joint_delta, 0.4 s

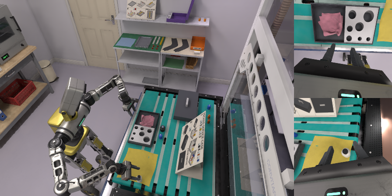R joints 87 53 -88 99 -117 48 35, 606 -205 115, 70 25 -67, 34 -94 0, 62. L joints 101 59 -79 117 -89 98 47, 425 241 182, 26 0 -96, -17 -98 -5, 48. Torso joints 412. Base. Camera 848 -677 1370, -21 67 -71, 96 27 -4

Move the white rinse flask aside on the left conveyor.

R433493489487427447534500 B500500500
